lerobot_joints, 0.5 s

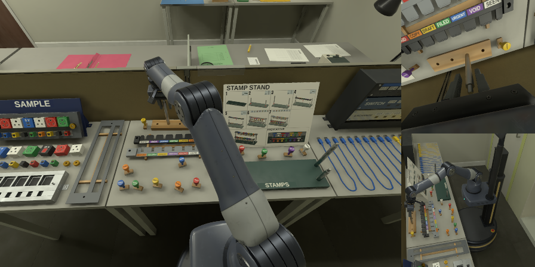R joints -26 64 33 -5 74 30, 679 284 143, 18 -1 -98, 4 100 0, 33. Torso joints 416. Head -3 50. Camera 19 151 717, 64 -3 -77, -5 -100 0
{"j1.pos": -26.2, "j2.pos": 64.5, "j3.pos": 32.6, "j4.pos": -5.2, "j5.pos": 74.2, "j6.pos": 29.7, "grip.pos": 30, "t1.pos": 415.8, "pan.pos": -2.9, "tilt.pos": 49.9}

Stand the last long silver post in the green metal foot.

{"j1.pos": -26.2, "j2.pos": 64.5, "j3.pos": 32.6, "j4.pos": -5.2, "j5.pos": 74.2, "j6.pos": 29.7, "grip.pos": 0, "t1.pos": 415.8, "pan.pos": -3.1, "tilt.pos": 50.0}
